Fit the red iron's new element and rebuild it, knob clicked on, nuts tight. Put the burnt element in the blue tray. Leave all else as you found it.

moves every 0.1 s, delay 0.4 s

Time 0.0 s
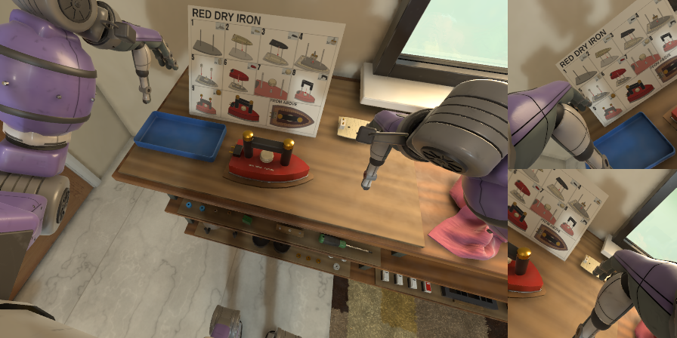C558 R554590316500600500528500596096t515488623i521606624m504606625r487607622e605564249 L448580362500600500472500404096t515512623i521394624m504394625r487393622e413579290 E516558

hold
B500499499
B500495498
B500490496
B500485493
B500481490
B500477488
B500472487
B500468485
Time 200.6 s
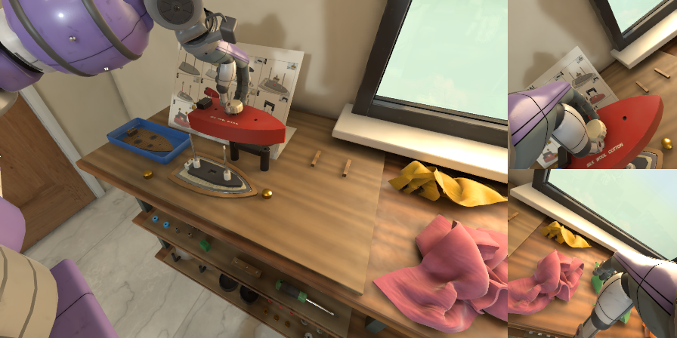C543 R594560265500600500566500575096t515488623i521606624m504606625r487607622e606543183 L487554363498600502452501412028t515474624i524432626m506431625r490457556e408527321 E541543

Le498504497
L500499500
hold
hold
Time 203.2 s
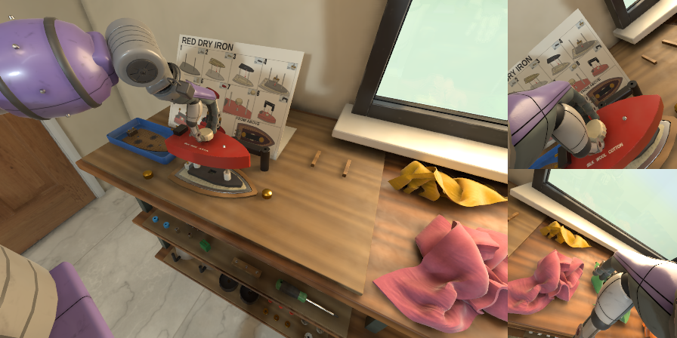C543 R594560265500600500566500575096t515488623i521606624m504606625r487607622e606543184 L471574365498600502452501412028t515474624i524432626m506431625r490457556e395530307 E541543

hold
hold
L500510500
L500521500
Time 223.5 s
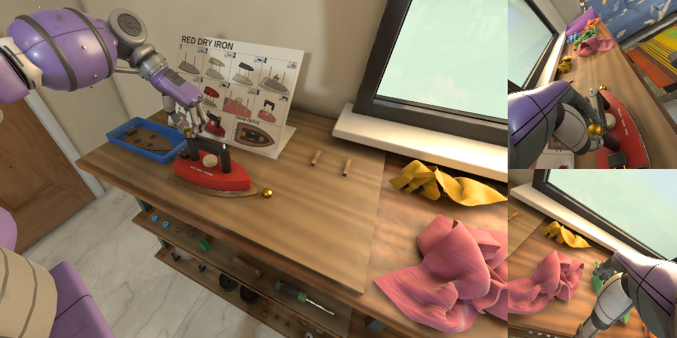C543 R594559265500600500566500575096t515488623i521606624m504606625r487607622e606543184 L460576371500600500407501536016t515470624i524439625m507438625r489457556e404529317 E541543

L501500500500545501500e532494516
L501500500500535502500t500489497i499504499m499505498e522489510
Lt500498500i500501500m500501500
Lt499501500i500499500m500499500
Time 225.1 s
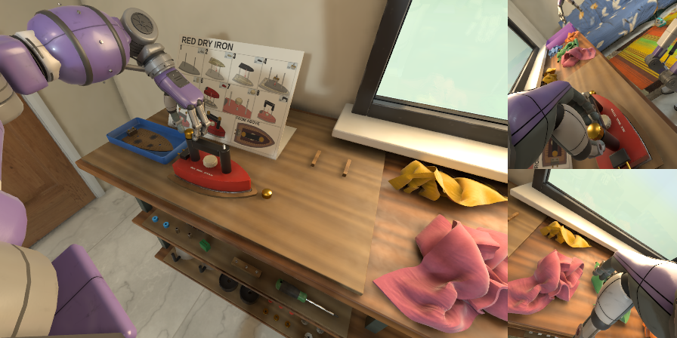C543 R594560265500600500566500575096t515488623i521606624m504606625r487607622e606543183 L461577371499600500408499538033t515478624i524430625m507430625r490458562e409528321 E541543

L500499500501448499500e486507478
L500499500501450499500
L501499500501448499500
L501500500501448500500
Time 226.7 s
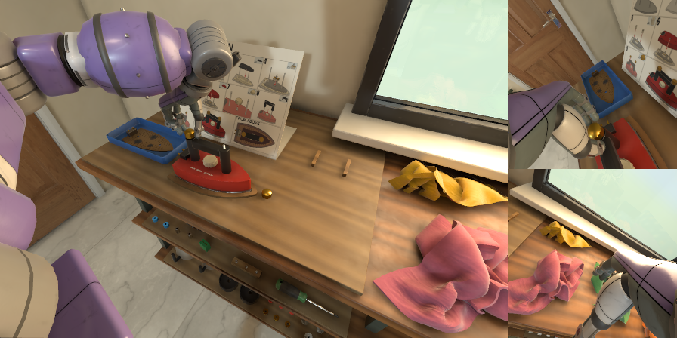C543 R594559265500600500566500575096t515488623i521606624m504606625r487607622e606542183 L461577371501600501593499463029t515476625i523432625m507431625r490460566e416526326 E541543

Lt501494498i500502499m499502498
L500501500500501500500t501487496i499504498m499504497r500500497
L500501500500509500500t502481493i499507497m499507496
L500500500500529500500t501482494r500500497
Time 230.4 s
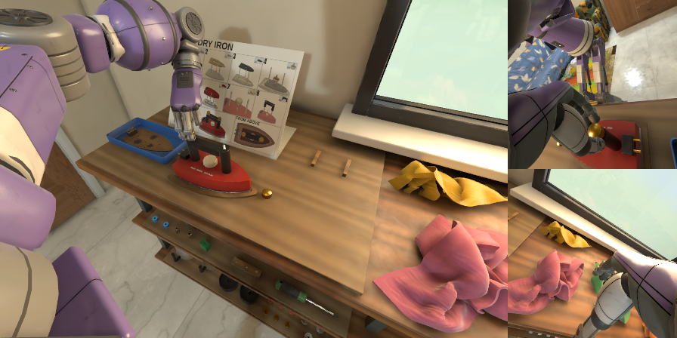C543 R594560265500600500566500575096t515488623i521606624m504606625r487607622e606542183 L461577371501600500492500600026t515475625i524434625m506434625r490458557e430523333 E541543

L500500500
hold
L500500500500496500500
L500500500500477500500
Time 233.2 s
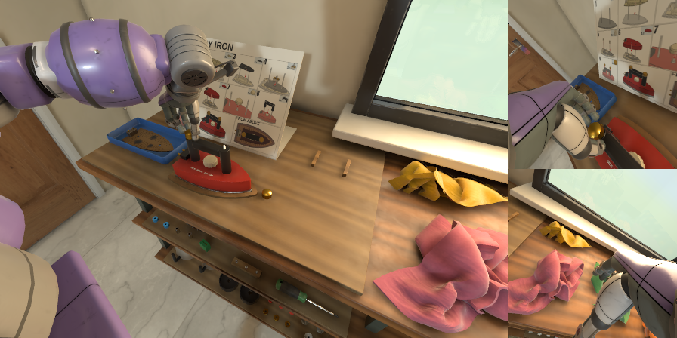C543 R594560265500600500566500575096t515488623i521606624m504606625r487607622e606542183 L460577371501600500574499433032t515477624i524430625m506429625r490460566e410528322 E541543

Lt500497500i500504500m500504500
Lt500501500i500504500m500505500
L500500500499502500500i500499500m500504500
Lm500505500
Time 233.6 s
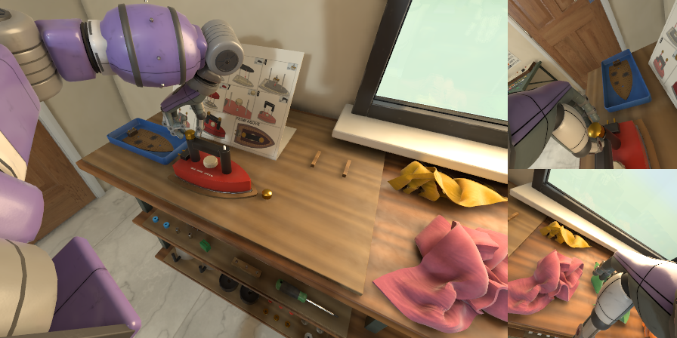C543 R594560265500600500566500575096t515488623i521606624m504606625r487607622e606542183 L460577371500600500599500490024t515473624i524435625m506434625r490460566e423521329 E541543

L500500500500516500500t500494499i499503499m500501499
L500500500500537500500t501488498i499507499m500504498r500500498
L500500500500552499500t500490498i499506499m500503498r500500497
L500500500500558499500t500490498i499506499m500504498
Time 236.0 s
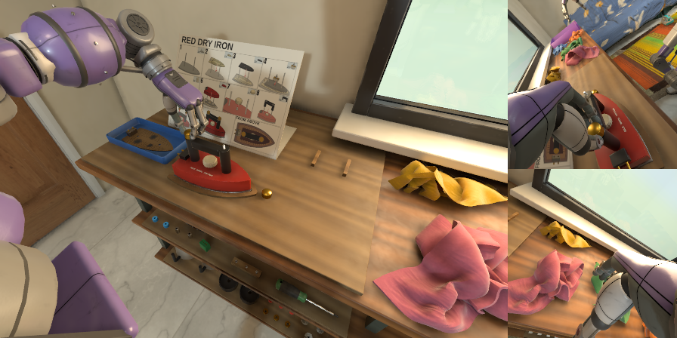C543 R594559265500600500566500575096t515488623i521606624m504606625r487607622e606542183 L460577371500600500415500553016t515470624i523438625m506439625r490457556e410527322 E541543

L499500500500514501500t499500500i500499500m500499500
Lt499501500i500499500m500498500
L499500500t499501500i500498500m500497500
Lt500502500i500497500m500497500
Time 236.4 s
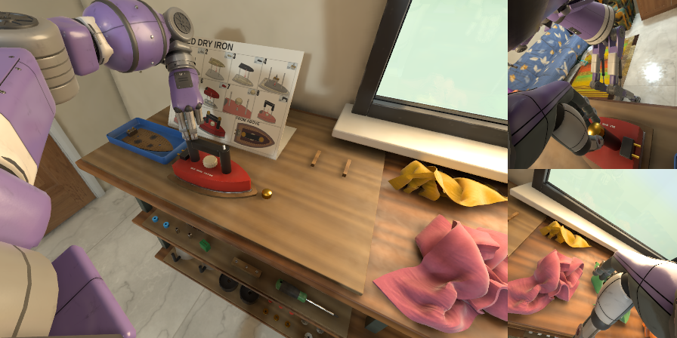C543 R594560265500600500566500575096t515488623i521606624m504606625r487607622e606543184 L461577371501600500479500598017t515471624i523438625m506440625r490457556e428523332 E541543

Lt500504500i500494500m500494500r500500501
Lt500505500i500494500m500494500r500501505
Lt500503500r500503506
Lm501497500r500503507
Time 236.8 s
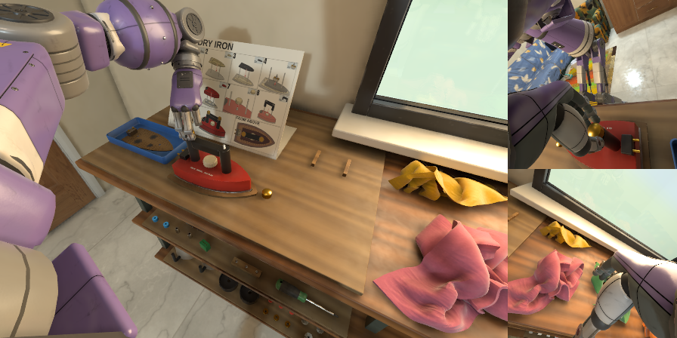C543 R594559265500600500566500575096t515488623i521606624m504606625r487607622e606543184 L460577371500600500492500600021t515473624i524437625m506437625r490457556e430522333 E541543

L500500500500494500500r500501505
L500500500500474500500r500500504
L500500500500454500500
L499500500500444500500e459507479
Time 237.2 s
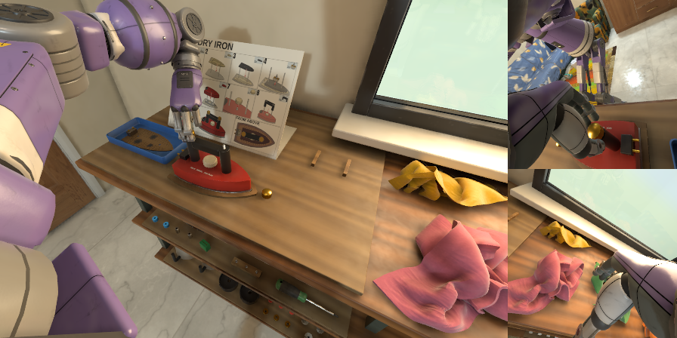C543 R594559265500600500566500575096t515488623i521606624m504606625r487607622e606543184 L460577371500600500492500600031t515477624i524430625m506431625r490459560e430522333 E541543

L499500500500441500500
L500500500500441499500
L500499500501442499500
L500499500501442499500
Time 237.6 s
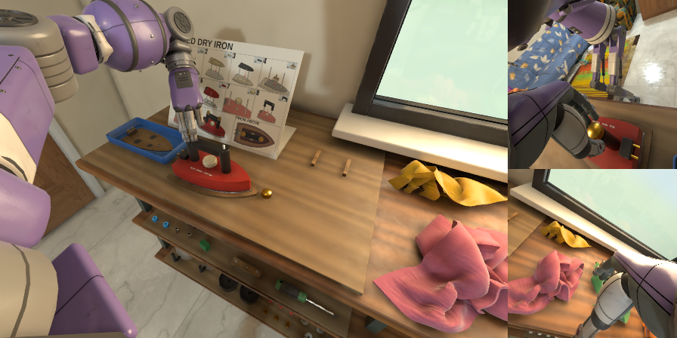C543 R594559265500600500566500575096t515488623i521606624m504606625r487607622e606543184 L460577371500600500460500592032t515477624i524430625m507429625r490460565e424523330 E541543

L501499500501441499500e464523460
L501499500500443499500
L501499500500445498500
L500500500501448499500
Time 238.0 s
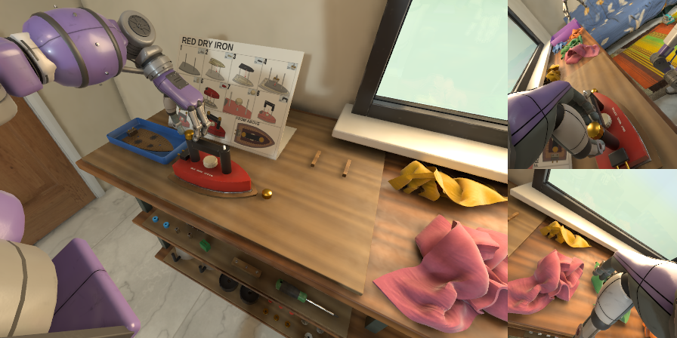C543 R594560265500600500566500575096t515488623i521606624m504606625r487607622e606543183 L460578371499600500406499533032t515477624i524430625m507429625r490460566e406529319 E541543

L500500499501449499500
L501499499501450500500
L501500500500448500500e505497507
L501500501500446500500
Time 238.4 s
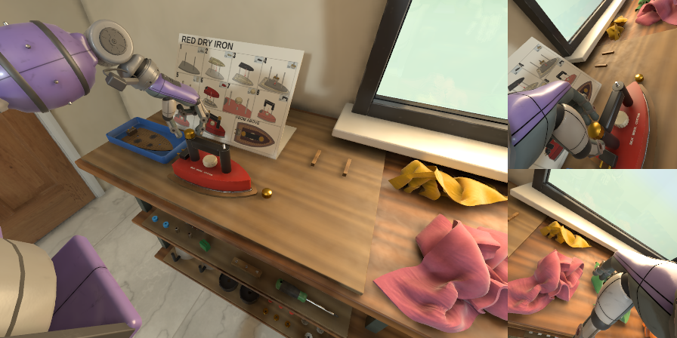C543 R594559265500600500566500575096t515488623i521606624m504606625r487607622e606542184 L460577371499600499411499455032t515477624i524430625m507429625r490460566e394535305 E541543

L500500501501445500500
L500500500500442500500
L500500500500441500500
L500500500500441501500
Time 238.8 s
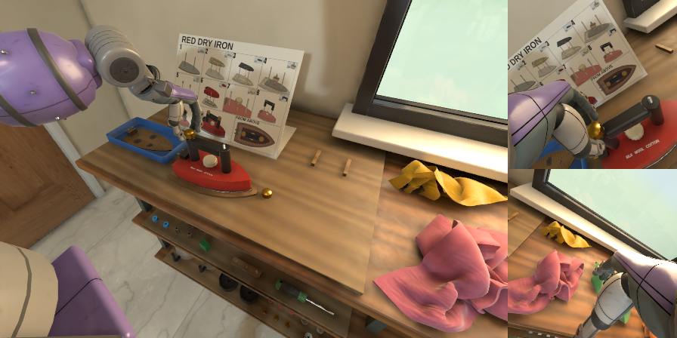C543 R594559265500600500566500575096t515488623i521606624m504606625r487607622e606543184 L460577371499600499465499406032t515477624i524430625m507429625r490460566e392534303 E541543

Re500501500 L500501500499442502500e544484537
L500501500499441501500t500494500i500505500m500504500
Re500502500 L500499500499441501500e543478526
L500500499499451501500i500505500m500504500e535479518
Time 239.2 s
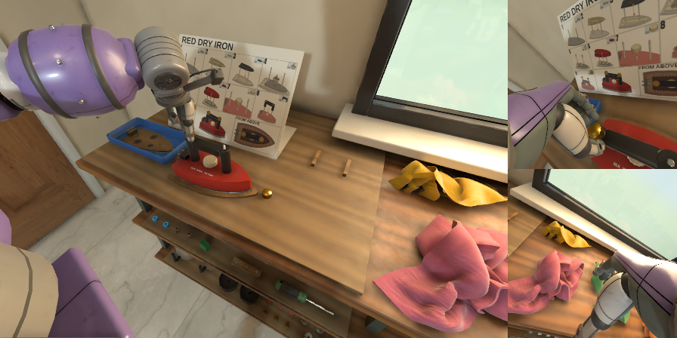C543 R594559265500600500566500575096t515488623i521606624m504606625r487607622e606543184 L460577371502600500543499410032t515477624i524430625m507429625r490460566e402530315 E541543

L500497500499474501500t500495500i500505500m500504500
L499499499499492501500t501500500i500505500m500504500
Li500505500m500504500
L500500500i500500499m500505501
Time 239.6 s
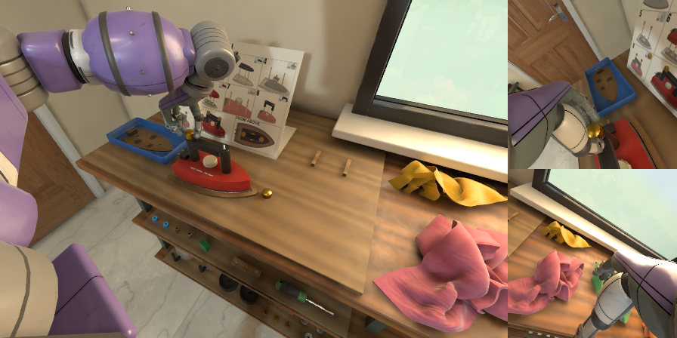C543 R594559265500600500566500575096t515488623i521606624m504606625r487607622e606543184 L460578371501600500596499471025t515473625i524433625m507432625r490460566e419524328 E541543

L500500500500502500500m500505500
L501500500500512500500t500496499i500503499m500501499
L500500500500533500500t500489497i499506499m499503497r500500499
L501501500500550499500t500488497i499507499r500500497
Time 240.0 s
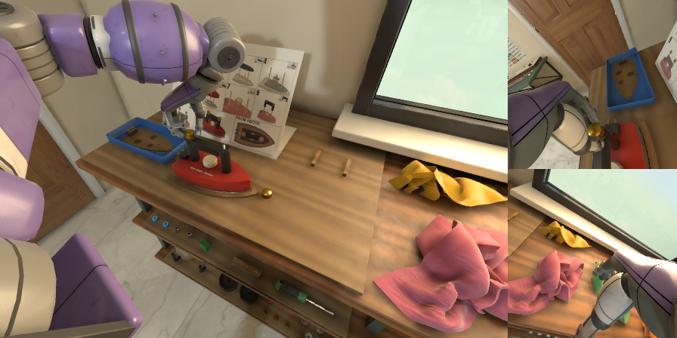C543 R594559265500600500566500575096t515488623i521606624m504606625r487607622e606543184 L460577371500600500600500493021t515473625i524438626m507436625r490460566e424520330 E541543

L500500500500557499500t500488497m500505498
L500500500500559500500t500487497i499507498r500500497
L500500500500557500500t500486496i499509498m500507498r500500497
L500500500500558500500t500484495i498509497
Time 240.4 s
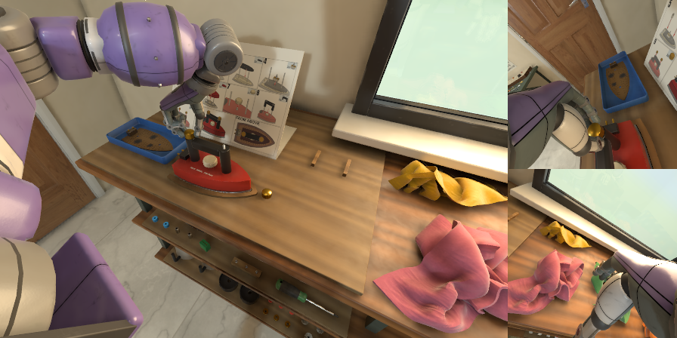C543 R594559265500600500566500575096t515488623i521606624m504606625r487607622e605543184 L460577371500600500596500472019t516472624i524438625m506438625r490460565e420522328 E541543

L500500500500558499500i498509497m500508497r500500497
L500500500500558499500t500484495i498509497r500499497
L500500500500555499500
L500500500500554499500
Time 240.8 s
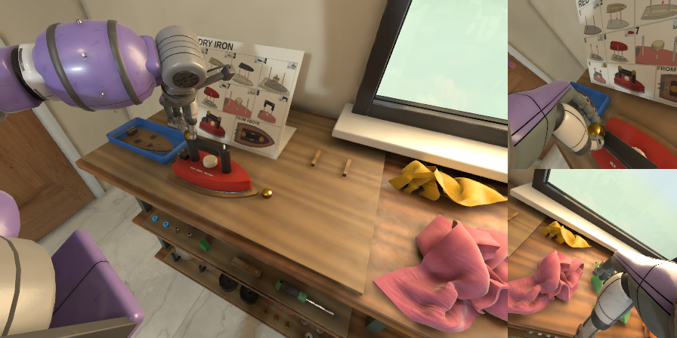C543 R594559265500600500566500575096t515488623i521606624m504606625r487607622e606543184 L460577371500600499545499411017t516471624i524439625m506438625r490460562e403530316 E541543

L499500500500553499500r500499498
L499500500500551499500
L500500500500551499500
L500500500499553499500i498510497r500499499
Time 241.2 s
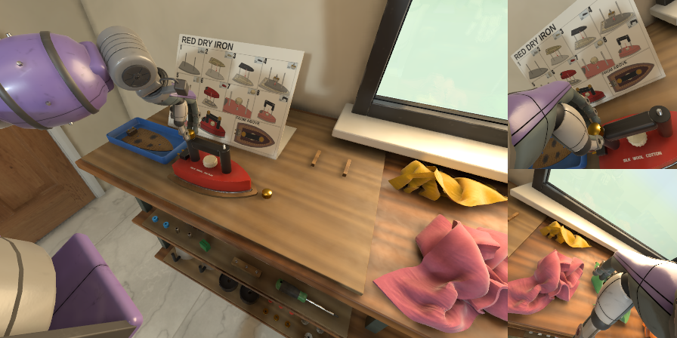C543 R594559265500600500566500575096t515488623i521606624m504606625r487607622e606543184 L461577371499600499467499406017t516470624i524439625m507438625r490459558e393536303 E541543

L500500500499555500500
L500500500500557500500
L500500500500558500500
L500500500500559500500e544481539
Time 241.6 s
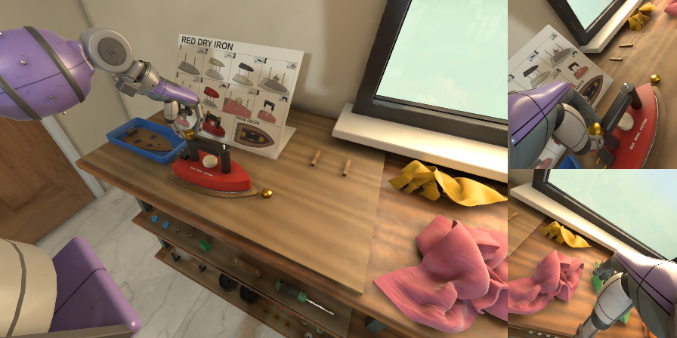C543 R594559265500600500566500575096t515488623i521606624m504606625r487607622e606543184 L460577371499600500412500452017t516470624i524439625m507438625r490458556e393535304 E541543

L500500500500559501500
Re500499500 L500500500500559501500e550485532
L500500500499559501500
L500499500500558502500t500485496i498509497m499506497e544488520
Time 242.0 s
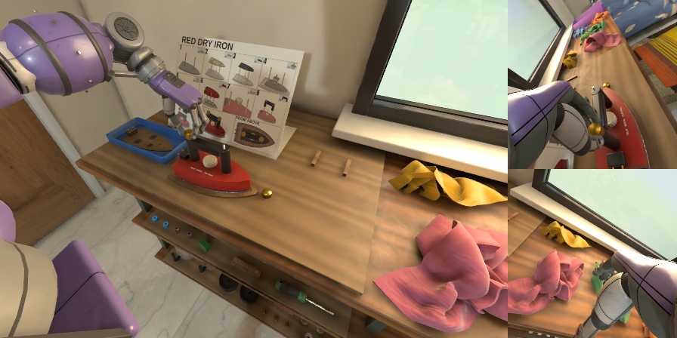C543 R594559265500600500566500575096t515488623i521606624m504606625r487607622e606543184 L460577371500600501404500530017t516470624i524439626m507438625r490457556e404529317 E541543

L500500500500541502500t500493499i499504499m500503499
Lt500501500i500499500m500499500
hold
Lt500501500i500498500m500498500
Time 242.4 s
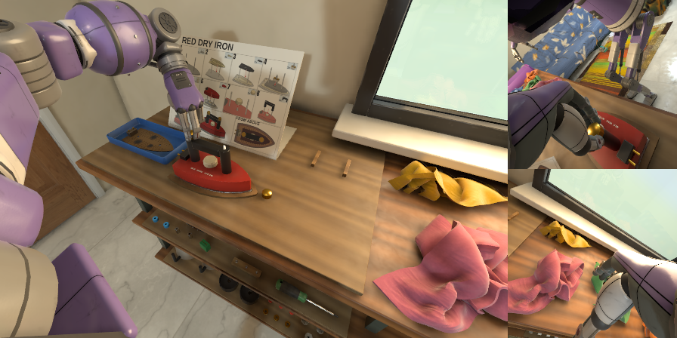C543 R594560265500600500566500575096t515488623i521606624m504606625r487607622e606543184 L460577371501600500457500590017t516470624i524439626m507438625r490457556e423524330 E541543

Lt500502500i500498500m500498500
Lt500504500i500496500m500496500
Lt499506500i500492500m500493500r500502504
Lt499503500r500503506
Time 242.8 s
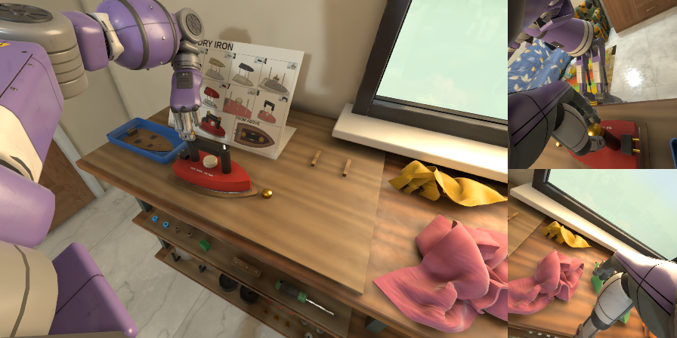C543 R594559265500600500566500575096t515488623i521606624m504606625r487607622e606543184 L460577371500600500492500600020t516473625i524438626m506437625r490457556e430522333 E541543

Li500496500r500502508
L500500500500494500500
L500500500500474500500r500500504
L500500500500454500500
L499500500500444499500r500500502
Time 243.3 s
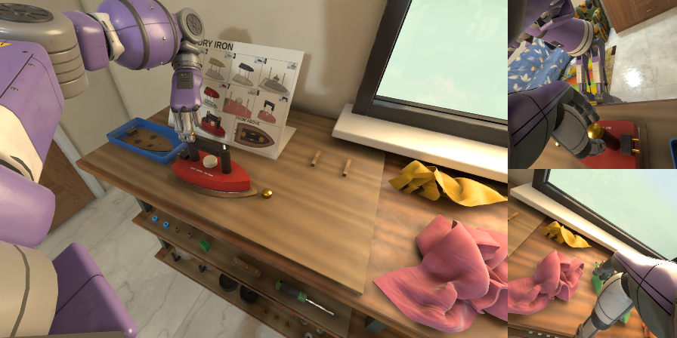C543 R594559265500600500566500575096t515488623i521606624m504606625r487607622e606543184 L460577371500600500492500600032t515478625i524430626m506431625r490459559e430522333 E541543

L499500500500441499500
L500499500500441499500
L500499500500441499500
L500499500500442499500
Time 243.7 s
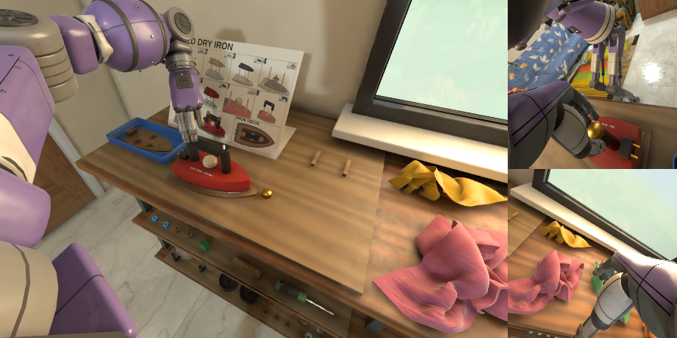C543 R594560265500600500566500575096t515488623i521606624m504606625r487607622e605543184 L460577371499600500460499592033t515477625i524429626m506429625r490460565e424523330 E541543

Re500500500 L500500500500441499500e464522461
L501500500501443499500
L502499500501446499500
L500500499501448499500
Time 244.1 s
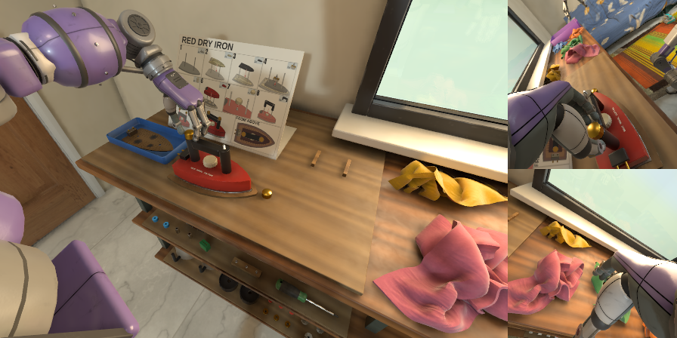C543 R594559265500600500566500575096t515488623i521606624m504606625r487607622e606543184 L460577371499600500406499533033t515477625i524429626m506429625r490460566e406529318 E541543

L500499500501449499500
L500500500501448499500
L501500500500448500500
L501500500500446500500
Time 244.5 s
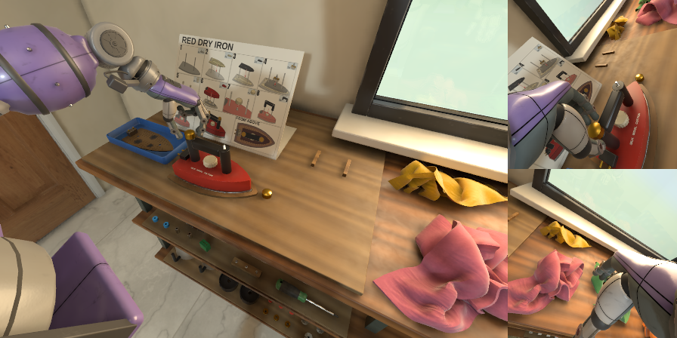C543 R594559265500600500566500575096t515488623i521606624m504606625r487607622e606543184 L460577371499600499411499454033t515477625i524429626m506429625r490460566e394536305 E541543

L501500500500443500500
L500500501500442500500
L500500500500441501500
L500500500500440501500
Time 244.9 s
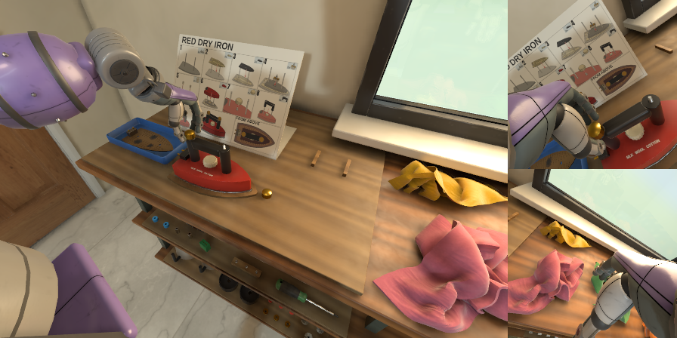C543 R594559265500600500566500575096t515488623i521606624m504606625r487607622e606543184 L460577371500600500464499407033t515477625i524429626m506429625r490460566e392535302 E541543

Re500501500 L501500500500440501500e544484537
L500500500499440501500t500494500i500507500m500505501
Re500502500 L500499500499441501500m500505501e543479526
L500501498498453501500i500507500m500505500e534478517
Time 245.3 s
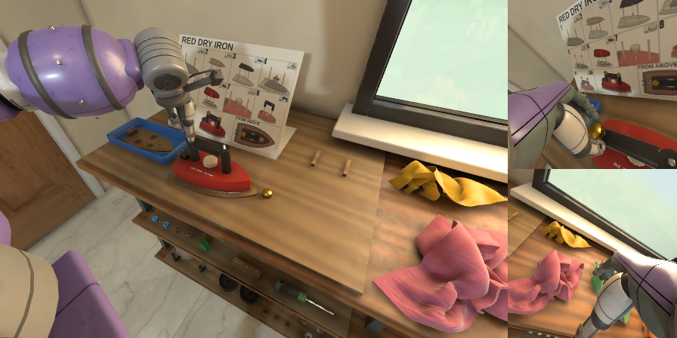C543 R594559265500600500566500575096t515488623i521606624m504606625r487607622e606543184 L460577371501600500542499409033t515477625i524429626m506429625r490460566e402530315 E541543

L500498500499475501500t500495500i500507500m500506500
Lt500495500i500507500m500506500
Lt500500499i500502499m500506499
L500500500500501500500t500495498i499504498m500502498
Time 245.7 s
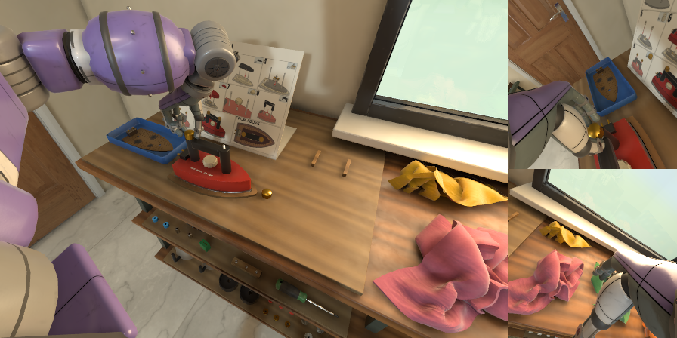C543 R594559265500600500566500575096t515488623i521606624m504606625r487607622e606543184 L460578371501600501596499471025t515473625i524434626m506433626r490460566e419524328 E541543

L500500500500502500500t501488496i498507497m500504497r500500498
L500500500500512500500t501482495i498509497m499506497r500500497
L500499500500533500500t501486497i499508498m499505498
L500499500500550500500r500500497
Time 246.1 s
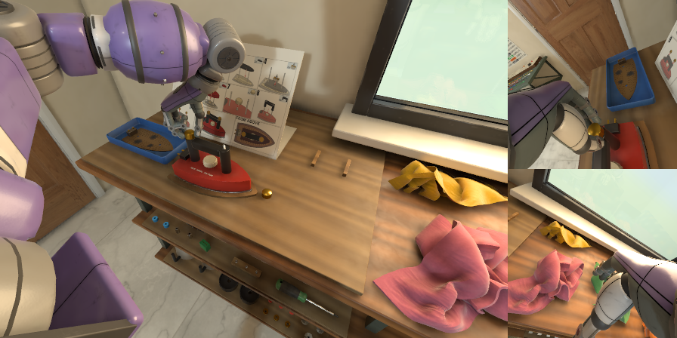C543 R594559265500600500566500575096t515488623i521606624m504606625r487607622e606543184 L460577371500600500600500493019t515472625i525439627m507437626r490460566e424520330 E541543

L500500499500558500500t501486496m500506498r500500497
L500500499500559500500t501484495i498509497
L500500500500558500500t501482494i498510496m500507497r500500497
L500500500500558500500
